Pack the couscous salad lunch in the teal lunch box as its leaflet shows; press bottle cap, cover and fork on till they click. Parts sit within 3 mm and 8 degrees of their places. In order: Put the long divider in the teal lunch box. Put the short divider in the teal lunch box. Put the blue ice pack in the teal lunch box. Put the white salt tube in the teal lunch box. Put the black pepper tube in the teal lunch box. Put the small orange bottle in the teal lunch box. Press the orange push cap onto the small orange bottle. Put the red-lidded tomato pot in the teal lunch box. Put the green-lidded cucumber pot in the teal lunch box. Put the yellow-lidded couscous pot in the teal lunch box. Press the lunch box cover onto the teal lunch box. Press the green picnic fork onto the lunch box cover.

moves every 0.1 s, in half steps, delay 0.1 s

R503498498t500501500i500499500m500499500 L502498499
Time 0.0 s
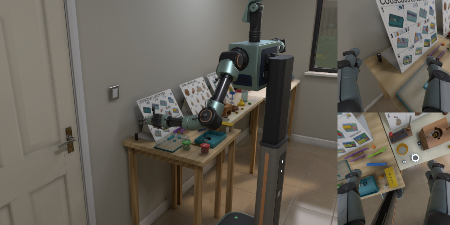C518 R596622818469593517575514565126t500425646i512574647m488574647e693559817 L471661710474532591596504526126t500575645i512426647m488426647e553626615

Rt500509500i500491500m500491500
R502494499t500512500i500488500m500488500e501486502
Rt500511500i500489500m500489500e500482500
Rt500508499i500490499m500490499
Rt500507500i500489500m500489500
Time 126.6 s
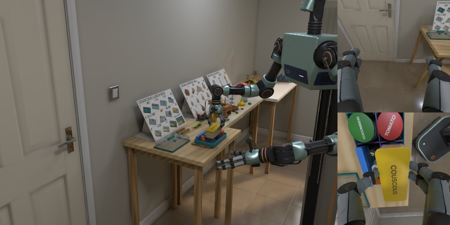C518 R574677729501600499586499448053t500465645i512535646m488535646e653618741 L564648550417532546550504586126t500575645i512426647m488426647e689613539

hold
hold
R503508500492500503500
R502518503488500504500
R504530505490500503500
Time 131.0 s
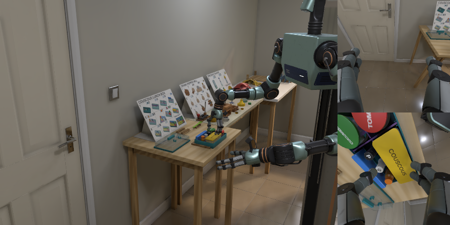C518 R569683726480598499550509414065t500458645i512541646m488541646e659620739 L564648550417532546550504586126t500575645i512426647m488426647e689613539

R472488474487564520500
R472488474485562517500
R472488474482562516500
R473488475481560515500
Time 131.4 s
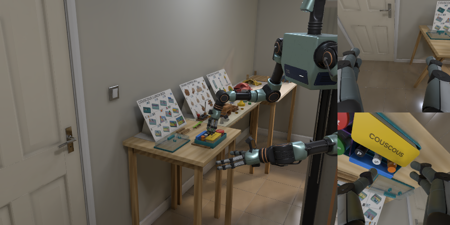C518 R563680720467595502504503400065t500458645i512541646m488541646e660623733 L564648550417532547550504586126t500575645i512426647m488426647e689613539

R476490475480554513500
R479492479480548510500
R482494483483540508500
R487494487488530507500
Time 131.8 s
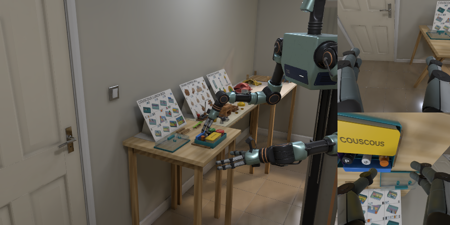C518 R558679715461592503469490405065t500458645i512541646m488541646e659625726 L564648550417532547550504586126t500575645i512426647m488426647e689613539

R494496492492518503500
hold
hold
hold
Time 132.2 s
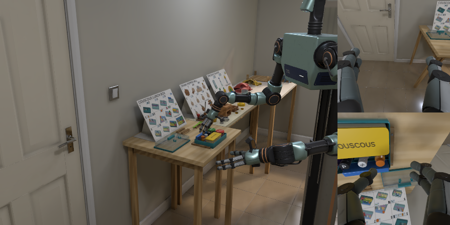C518 R556678713459591503456483412065t500458645i512541646m488541646e658625724 L564648550417532547550504586126t500575645i512426647m488426647e689613539

B502497500
B509489501
B519478501
B529468502
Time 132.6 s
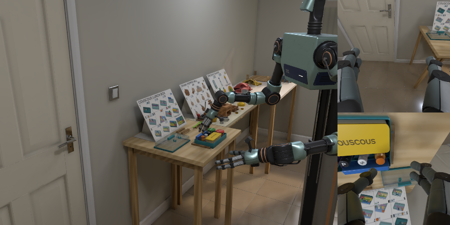C518 R554677715459591504457484411065t500458645i512541646m488541646e657625726 L563648551417532547550504587126t500575645i512426647m488426647e687613541

B536460502
B538456502
B539455502
B537458503
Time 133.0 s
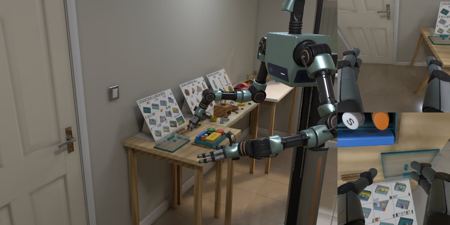C518 R534679730459591503457484411065t500458645i512541646m488541646e640625739 L544649567417532546550504587126t500575645i512426647m488426647e671614554

B530466502
B522475501
B512486501
hold
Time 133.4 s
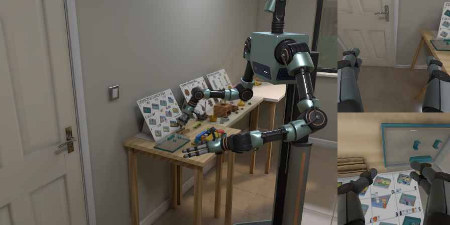C518 R520679741459591502458483411065t500458645i512541646m488541646e624625752 L530648578417532545549504587126t500575645i512426647m488426647e657613567

hold
hold
hold
hold
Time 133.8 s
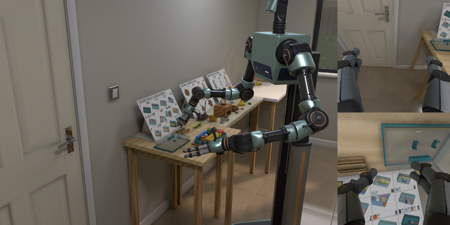C518 R521678740459591503458484411065t500458645i512541646m488541646e623625753 L532648577417532545549504587126t500575645i512426647m488426647e656613568

hold
hold
hold
hold
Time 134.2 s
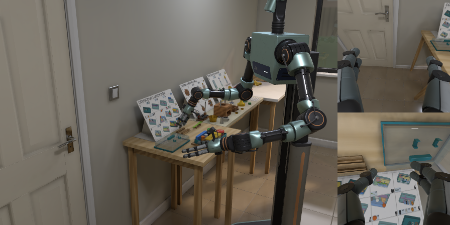C518 R520678741459591503458483411065t500458645i512541646m488541646e623625753 L530649578417532545549504587126t500575645i512426647m488426647e655614569

hold
R495500494494514499500
R486502488489528499500
R481502485483538498500
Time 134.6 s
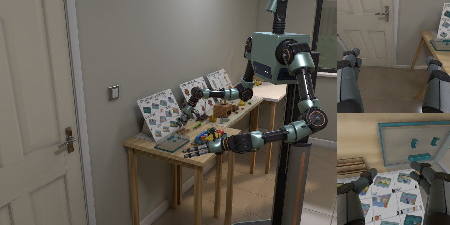C518 R519678740459591503452481415065t500458645i512541646m488541646e622626752 L531648577417532545549504587126t500575645i512426647m488426647e656613568

R480500480480546497500
R477500477479554496500
R476502475479556496500
R476502475481556495500
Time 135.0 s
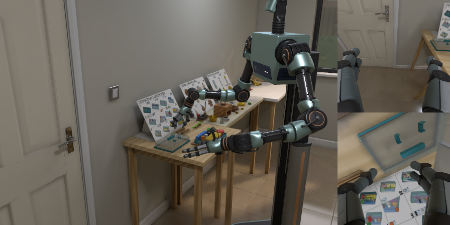C518 R514679735463593504425472440065t500458645i512541646m488541646e616626746 L531648577417532545549504587126t500575645i512426647m488426647e656613568

R475502474480558493500
R473500475480558490500
R477500477483556488500
R476500475485558487500
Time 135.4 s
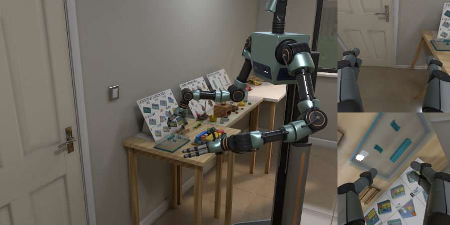C518 R509680730471595504406472481065t500458645i512541646m488541646e607625739 L531648577417532545549504587126t500575645i512426647m488426647e656613568

R479500476486556485500
R481498479487556483500
R483498481488554481500
R486498485492548483500
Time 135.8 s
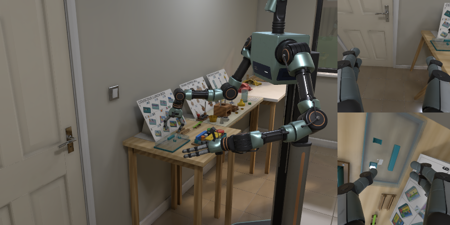C518 R504680725484599504404484524065t500458645i512541646m488541646e594620733 L531648577417532545549504587126t500575645i512426647m488426647e656613568

R493500490493540485500
R498508497496530488500
R500514500497520492500
R501510502
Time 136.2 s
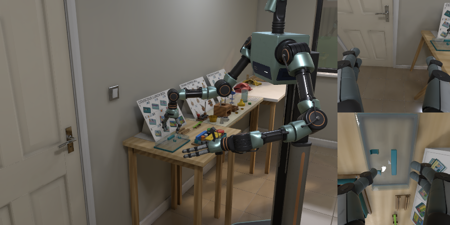C518 R503682723496600503413495549065t500458645i512541646m488541646e585614730 L531648577417532545549504587126t500575645i512426647m488426647e656613568

hold
hold
R503500500
R501502502t500504500i500496500m500496500
R501516504t500512500i500488500m500488500
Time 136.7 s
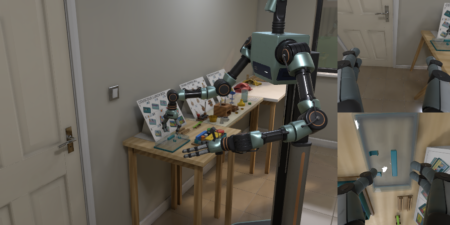C518 R503683723496600502414496551065t500458645i512541646m488541646e583613730 L531648577417532545549504587126t500575645i512426647m488426647e656613568

R499528506t500512500i500488500m500488500
R499534506t500512500i500488500m500488500
R500528503t500502500i500498500m500498500
R501522502t500511497i500492498m500492498
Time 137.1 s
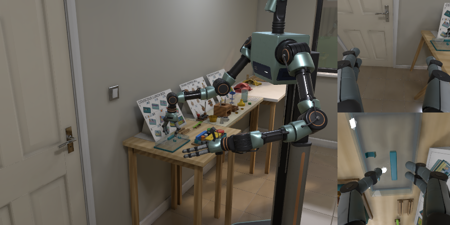C518 R502688723497600502414496551043t500470645i512529647m488529647e582612730 L531648577417532545549504587126t500575645i512426647m488426647e656613568

R503514500t500505500i500495500m500495500
R504506502t500509498i500493499m500492499
Rt500499502i500499501m500499501
Rt500506499i500495499m500495499
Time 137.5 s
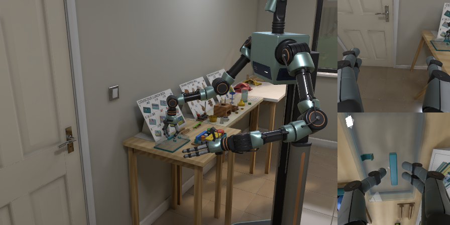C518 R502692723496600502414496551029t500477644i512523646m488523646e581611730 L531648577417532545549504587126t500575645i512426647m488426647e656613568

Rt500498502i500501501m500501501
Rt500498501
hold
Rt500498500
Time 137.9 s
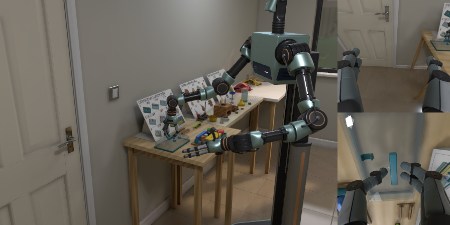C518 R502692723496600502414496551027t500478645i512522646m488522646e581611730 L531648577417532545549504587126t500575645i512426647m488426647e656613568

R501498502
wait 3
Rt500505500i500495500m500495500
hold
Rt500505500i500495500m500494500
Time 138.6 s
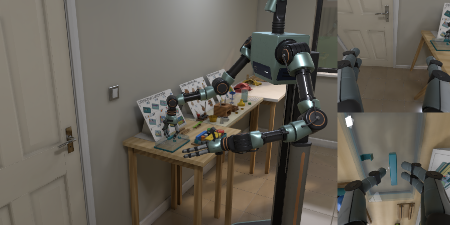C518 R502692723496600502414496551028t500477645i512522647m488522647e580611730 L531648577417532545549504587126t500575645i512426647m488426647e656613568

Rt500505500i500495500m500494500
Rt500505500i500495500m500494500
Rt500505500i500495500m500494500
Rt500505500i500495500m500494500
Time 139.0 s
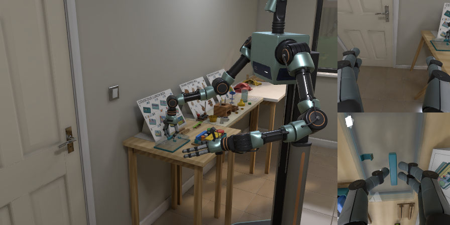C518 R502692723496600502414496551015t500483645i512516647m488515647e580611730 L531648577417532545549504587126t500575645i512426647m488426647e656613568

Rt500500499i500495500m500499500
Rt500501499i500499499m500498499
Rt500514494i500490496m500488495
Rt500526487i500482491m500479490
Rt500534480i500475487m500473486
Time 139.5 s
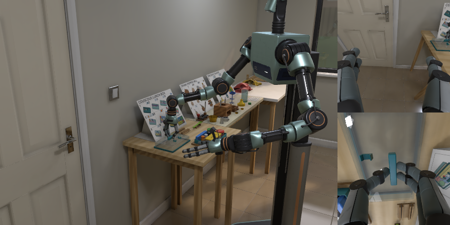C518 R502692723496600502414496551010t500485645i512512647m488512647e580611730 L531648577417532545549504587126t500575645i512426647m488426647e656613568

Ri500475487
Rt500531481m500473486
hold
hold
R504474502
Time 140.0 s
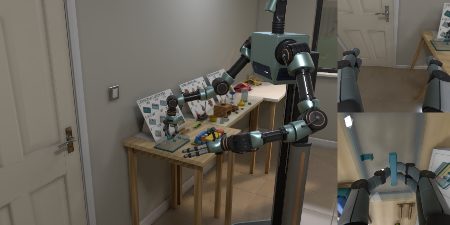C518 R502692723496600502414496551007t500487645i512512646m488512647e580611730 L531648577417532545549504587126t500575645i512426647m488426647e656613568

R507450502
R520442507
R538446514
R559450520
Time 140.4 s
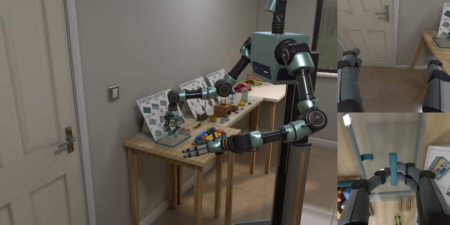C518 R505683724496600502414495551007t500487645i512512646m488512647e585614731 L531649577417532545549504587126t500575645i512426647m488426647e656613568

R574452524499500498500
R590458524
R600464524
R615474525500500497500
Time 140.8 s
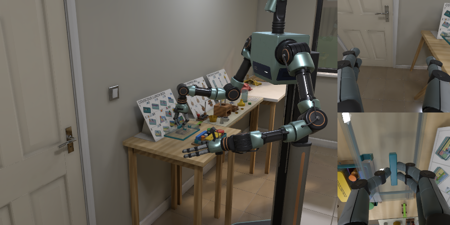C518 R521674729496600502414496551007t500487645i512512646m488512647e599622737 L531648577417532545549504587126t500575645i512426647m488426647e656613568

R624484523
R624494520
R619500520
R606504519
